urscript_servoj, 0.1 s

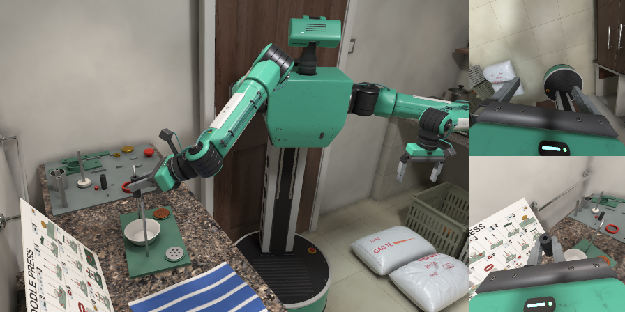R joints 125 -8 143 78 145 -56 -73, 636 -578 291, -20 -86 -47, -97 22 0, 20. L joints 84 68 -72 126 96 -101 58, 448 318 188, 0 0 -100, 0 -100 0, 110. Torso joints 685. Base. Camera 1448 -392 814, -88 7 -47, 7 100 3
servoj([2.1902, -0.1481, 2.5035, 1.3653, 2.5333, -0.9800, -1.2757]) # right
rq_move(209) # right
servoj([1.4694, 1.1924, -1.2600, 2.2035, 1.6687, -1.7669, 1.0164]) # left
rq_move(0) # left
set_torso([0.685])
set_base([0.000, 0.000, 0.0000])

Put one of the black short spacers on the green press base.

servoj([2.2218, -0.1756, 2.5023, 1.4460, 2.5279, -0.9481, -1.2565]) # right
rq_move(255) # right
servoj([1.4693, 1.1912, -1.2603, 2.2020, 1.6681, -1.7667, 1.0159]) # left
set_base([0.000, 0.000, -0.0001])
